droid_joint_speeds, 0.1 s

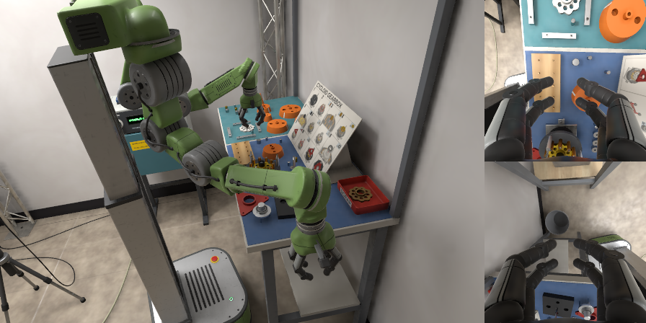R joints 64 -18 79 46 138 130 -96, 286 -576 131, 10 -2 -99, -97 24 -10, 25, tips 18 -20 146, 18 21 147, -18 21 147, -18 -20 147. L joints -9 -27 80 59 113 143 -66, 462 182 150, 4 18 -98, 97 -25 0, 35, tips 18 25 147, 18 -26 147, -18 -26 147, -18 26 147. Torso joints 775. Base. Camera 9 -951 759, 27 79 -56, 92 -38 -11

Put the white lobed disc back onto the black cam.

[0.00, 0.00, 0.00, 0.00, 0.00, 0.00, 0.00, 0.80, 0.000, 0.000, 0.000, 0.000, 0.000, 0.000, 0.000, 0.000, 0.000, 0.000, 0.000, 0.000, 0.69, 0.44, -0.26, -0.22, 0.19, 0.01, 0.14, 0.72, 0.000, 0.000, 0.000, 0.000, 0.000, 0.000, 0.000, 0.000, 0.000, 0.000, 0.000, 0.000, 0.000, 0.000, 0.000, 0.00]
